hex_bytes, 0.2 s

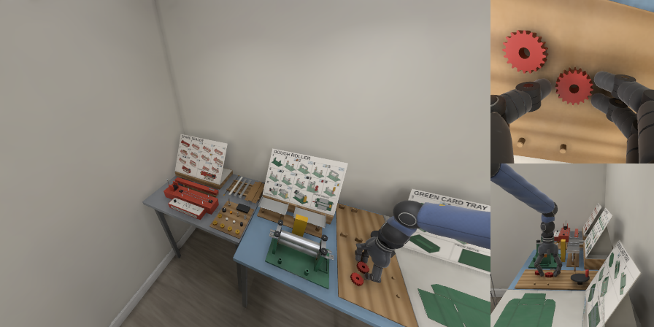R 533 800 351, 0 100 1, 25 -1 97, 51, tips 0 -38 177, 15 36 178, -15 36 178. Base. Camera 830, 0 56 83, 100 1 0

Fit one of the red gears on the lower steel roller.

800800800800800800B6F80083B8048007C58028007C0807800800800
